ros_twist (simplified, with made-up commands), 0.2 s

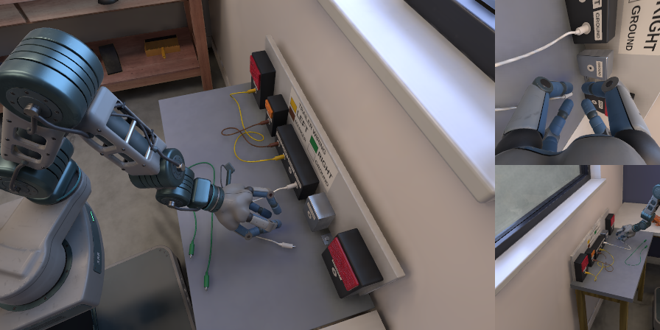R 579 -85 879, 71 -35 -61, 7 -83 56, 28, tips 0 -24 157, 24 0 157, 0 23 157, -24 0 157. Base. Camera 410 -312 1556, 23 49 -84, 91 -41 0

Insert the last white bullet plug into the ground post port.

twist: {linear: {x: -0.081, y: -0.121, z: -0.082}, angular: {x: 0.02, y: 0.08, z: -0.44}}
gripper: {position: 0.030}
thumb: {thumb_x: 0.000, thumb_y: 0.000, thumb_z: 0.000}
index: {index_x: 0.000, index_y: 0.000, index_z: 0.000}
middle: {middle_x: 0.000, middle_y: 0.000, middle_z: 0.000}
ring: {ring_x: 0.000, ring_y: 0.000, ring_z: 0.000}
cmd_vel: {linear: {x: 0.000, y: 0.000}, angular: {z: 0.00}}
